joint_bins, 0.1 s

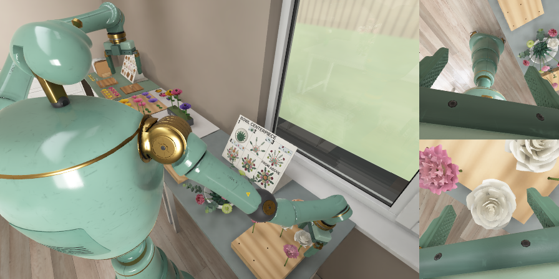R joints -15 47 50 40 82 -108 -123, 65 -689 991, -2 26 -96, 100 -3 -3, 102. L joints 123 11 -104 64 163 -121 93, 486 68 1493, 0 0 -100, 0 -100 0, 110. Torso joints 605. Base. Camera -399 -400 1816, 79 10 -61, 11 -99 -3

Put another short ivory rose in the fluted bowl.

129 129 127 126 128 129 127 237 128 128 128 128 128 128 128 255 128 128 128 128
